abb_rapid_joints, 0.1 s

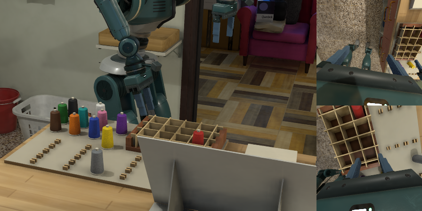R joints -15 126 -37 120 -88 11 18, 334 -469 148, 33 2 -94, 15 -99 3, 51. L joints 104 2 -89 84 -76 92 -97, 410 -75 323, 0 0 -100, 0 -100 0, 110. Torso joints 466. Base. Camera 1154 -1820 772, -47 81 -36, 86 51 3
T_ROB_R: MoveAbsJ [-15.1,126.0,-36.5,120.2,-87.8,11.2,17.9], vmax, fine, tool0;
T_ROB_R: g_MoveTo 50.9;
T_ROB_L: MoveAbsJ [103.8,1.9,-89.4,83.9,-76.3,92.5,-97.5], vmax, fine, tool0;
T_ROB_L: g_MoveTo 110.0;
Set_torso [466.2];
Set_base [0.0,0.0,0.0];

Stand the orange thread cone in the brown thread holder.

T_ROB_R: MoveAbsJ [-3.2,126.2,-52.2,124.2,-80.6,10.5,-0.3], vmax, fine, tool0;
T_ROB_L: MoveAbsJ [103.9,1.9,-89.4,84.0,-76.3,92.4,-97.4], vmax, fine, tool0;
Set_base [0.0,-0.1,0.0];
